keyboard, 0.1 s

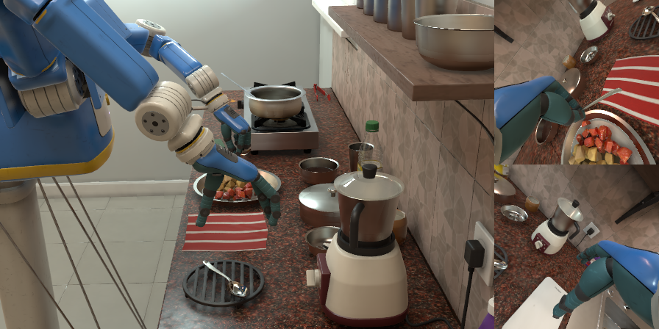R -30 448 889, 0 100 0, 100 0 9, 96, tips 15 -12 123, 21 106 124, 4 106 125. L -43 583 1539, 2 100 4, -88 0 48, 0, tips 15 -42 124, 17 -49 125, 6 -44 67. Base. Camera 736, -1 37 93, 100 3 0

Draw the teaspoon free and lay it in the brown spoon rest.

L> a6 r1 w22 q2
